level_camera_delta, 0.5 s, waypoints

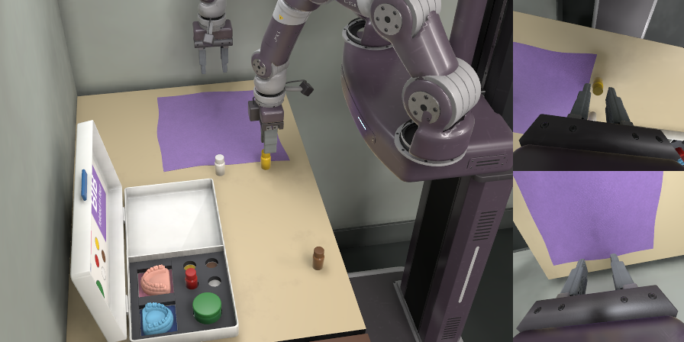R -106 977 1484, -1 100 0, -99 -1 -14, 44. L 31 1013 1222, 0 100 0, 16 0 -99, 30. Base. Camera 1088, 0 67 74, 100 0 0

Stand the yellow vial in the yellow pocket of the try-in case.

R500500500 L495526500500500500510 B500500500
